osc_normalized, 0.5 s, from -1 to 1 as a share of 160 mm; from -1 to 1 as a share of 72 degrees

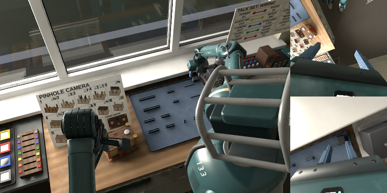R 219 -754 71, 6 -12 -99, -91 -42 -1, 42. L 390 146 567, 0 0 -100, 0 100 0, 110. Base. Camera 171 393 1226, 19 -60 -77, -96 -28 -2

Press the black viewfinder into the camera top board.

[-0.030, -0.056, -0.027, 0.000, 0.000, 0.000, 0.24, 0.000, 0.000, 0.000, 0.000, 0.000, 0.000, -1.00, 0.000, 0.000, 0.000]
